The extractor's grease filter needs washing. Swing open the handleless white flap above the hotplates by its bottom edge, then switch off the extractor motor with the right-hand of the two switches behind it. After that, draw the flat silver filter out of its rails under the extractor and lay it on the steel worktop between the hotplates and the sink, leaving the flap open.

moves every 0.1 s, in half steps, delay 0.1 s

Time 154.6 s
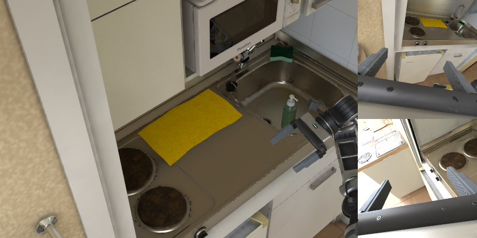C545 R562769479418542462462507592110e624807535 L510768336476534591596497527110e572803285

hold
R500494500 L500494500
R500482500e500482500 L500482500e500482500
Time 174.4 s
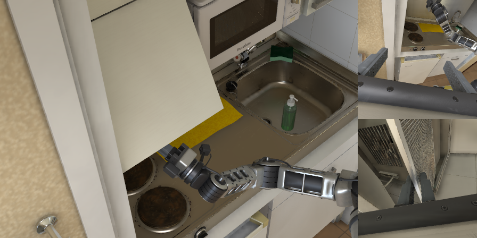C545 R473741476425455548470588537013e556806493 L509750336476534591596497527110e572785285

R533546462507500507500
R525556471509500508500
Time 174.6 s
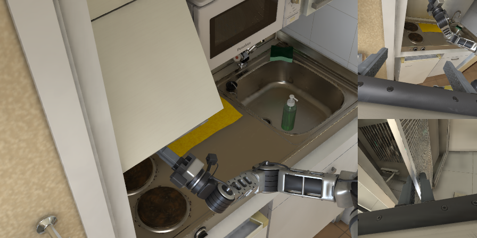C545 R477745471425454548470588537011e556810491 L509750336476534591596496527110e572785285

R514562481513500510500
R508564491518500513500
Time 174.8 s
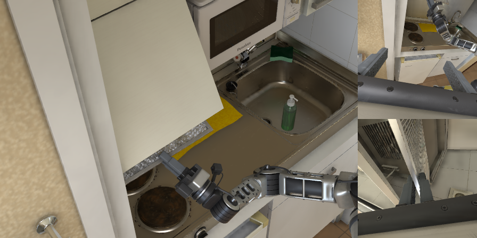C545 R480751468426452547468587538009e558815492 L510750336476534591596497527110e572785285

R505568496522500518500
R502574497523500519500e532530525
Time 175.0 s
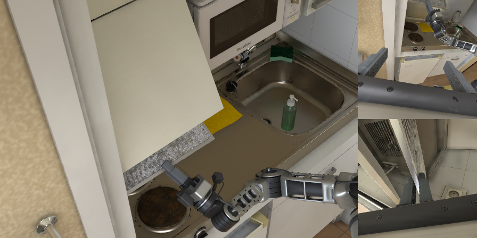C545 R481759467428447544465583543007e561819493 L509750336476534591596496527110e572785285

R503582495523500519500e528526520
R508586495523500517500e525526513
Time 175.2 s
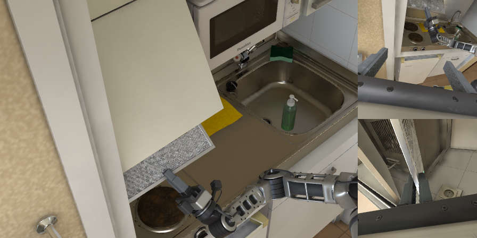C545 R481769466433436538458574552007e566824497 L509750336476534591596497527110e572785285

R513588501514500511500e527530510
R517582511e527528510
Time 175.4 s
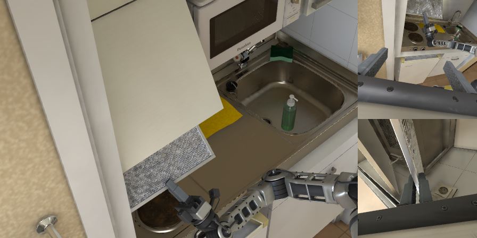C545 R482779466437429532453568557007e569828498 L509750336476534591596496527110e572785285

R514552508
hold
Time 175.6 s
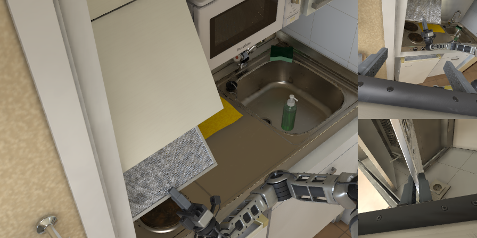C545 R483787466438429532453567557007e570829498 L509750336476534591596497527110e572785285

hold
hold
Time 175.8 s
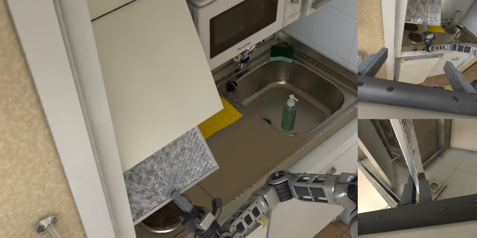C545 R484789467438429532453567557007e571830499 L509750336476534591596496527110e572785285

R500498500
hold
R514510516495500497500
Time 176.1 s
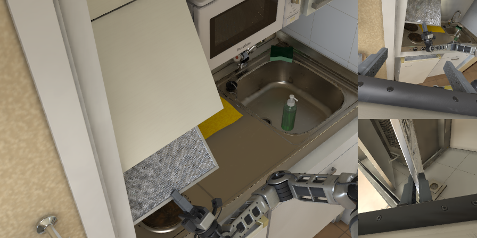C545 R484789467438429532453567557007e571830499 L509750336476534591596497527110e572785285

R538530545486500489500
R556544565482500484500
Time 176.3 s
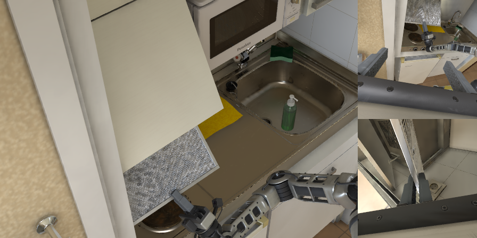C545 R485790468437430534454569556007e572831500 L509750336476534591596496527110e572785285

R562548571479502485500
R560548570477502483500
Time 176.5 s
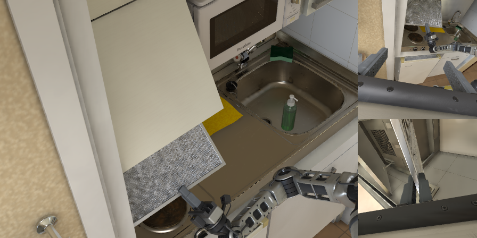C545 R491795475432438538459576550007e579832506 L510750336476534591596497527110e572785285

R560548570477500483500e570488553
R563548570477500483500e570478553
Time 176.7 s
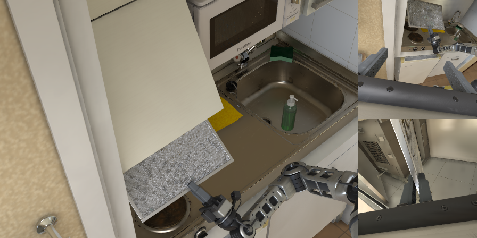C545 R499802485427449545467585541007e591832514 L509750336476534591596496527110e572785285

R565548566477502483500e573472550
R567548563481502486500
